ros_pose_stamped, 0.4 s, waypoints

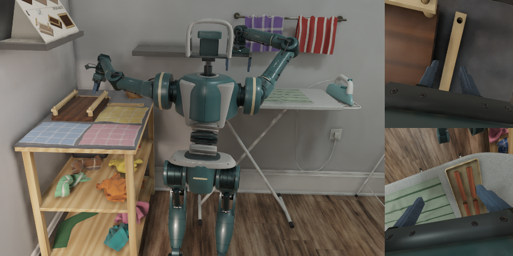R 389 -150 251, 0 0 -100, 0 100 0, 110. L 456 722 55, -3 33 -94, 100 5 -1, 44. Base. Camera -1487 -74 660, 92 8 -39, 10 -99 3
right_pose: {position: {x: 0.3885, y: -0.1496, z: 0.2510}, orientation: {x: 0.000, y: 1.000, z: 0.000, w: 0.000}}
right_gripper: {position: 0.1100}
left_pose: {position: {x: 0.4556, y: 0.7224, z: 0.0553}, orientation: {x: -0.680, y: -0.714, z: -0.111, w: 0.125}}
left_gripper: {position: 0.0440}
base: {forward: 0.0000, left: 0.0000, turn_left: 0.000}

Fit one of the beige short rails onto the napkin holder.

right_pose: {position: {x: 0.3886, y: -0.1497, z: 0.2512}, orientation: {x: 0.000, y: 1.000, z: 0.000, w: 0.000}}
left_pose: {position: {x: 0.4588, y: 0.7233, z: 0.0094}, orientation: {x: -0.684, y: -0.717, z: -0.088, w: 0.101}}
base: {forward: 0.0000, left: 0.0001, turn_left: 0.000}
